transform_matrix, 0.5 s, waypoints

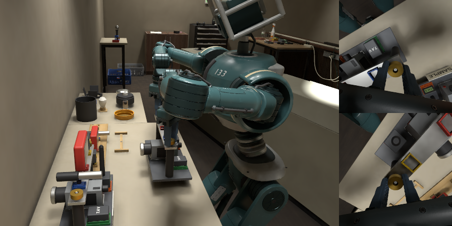R 278 -183 187, 0 2 -100, 60 80 2, 29. L 281 87 186, 0 0 -100, 65 76 0, 28. Base. Camera 453 989 628, -17 -92 -35, -99 17 4
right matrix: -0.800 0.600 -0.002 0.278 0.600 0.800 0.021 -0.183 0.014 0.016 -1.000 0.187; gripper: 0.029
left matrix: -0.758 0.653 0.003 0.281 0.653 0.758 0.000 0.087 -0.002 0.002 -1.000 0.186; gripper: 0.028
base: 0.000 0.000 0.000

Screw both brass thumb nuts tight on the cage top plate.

right matrix: 0.210 0.978 -0.005 0.279 0.977 -0.210 0.021 -0.184 0.019 -0.010 -1.000 0.186; gripper: 0.021
left matrix: 0.271 0.963 0.002 0.282 0.963 -0.271 0.000 0.086 0.000 0.002 -1.000 0.186; gripper: 0.021
